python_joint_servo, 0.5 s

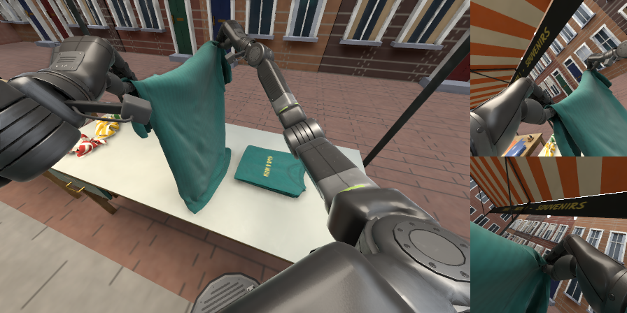R joints 73 26 -23 55 64 -21 -24, 779 -298 1357, 89 20 -41, 40 9 91, 0, tips 15 38 125, 21 50 126, 4 47 126, -12 47 122, -28 49 110. L joints 87 30 -58 130 20 -86 66, 463 19 1358, 77 -25 -59, -56 18 -81, 0, tips 14 -38 125, 22 -51 126, 3 -50 125, -12 -47 122, -28 -49 109. Torso joints 382. Base. Head -25 45. Camera 68 -36 1477, 64 -30 -71, -42 -91 0
right.servo_j([1.280, 0.456, -0.405, 0.965, 1.110, -0.374, -0.416])
right.gripper.move(0.000)
right.move_thumb(0.015, 0.038, 0.125)
right.move_index(0.021, 0.050, 0.126)
right.move_middle(0.004, 0.047, 0.126)
right.move_ring(-0.012, 0.047, 0.122)
right.move_little(-0.028, 0.049, 0.110)
left.servo_j([1.522, 0.522, -1.014, 2.273, 0.346, -1.496, 1.143])
left.gripper.move(0.000)
left.move_thumb(0.014, -0.038, 0.125)
left.move_index(0.022, -0.051, 0.126)
left.move_middle(0.003, -0.050, 0.125)
left.move_ring(-0.012, -0.047, 0.122)
left.move_little(-0.028, -0.049, 0.109)
torso.move(0.382)
base.move(0.000, 0.000, 0.000)
head.move(-0.436, 0.785)

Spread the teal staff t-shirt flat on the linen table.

right.servo_j([1.258, 0.302, -0.351, 0.847, 0.815, -0.250, -0.305])
right.move_thumb(0.019, 0.071, 0.109)
right.move_index(0.019, 0.031, 0.116)
right.move_middle(0.004, 0.038, 0.120)
right.move_ring(-0.012, 0.048, 0.122)
left.servo_j([1.429, 0.627, -1.052, 2.255, 0.279, -1.393, 1.159])
left.move_thumb(0.019, -0.071, 0.108)
left.move_index(0.019, -0.031, 0.117)
left.move_middle(0.005, -0.041, 0.120)
torso.move(0.381)
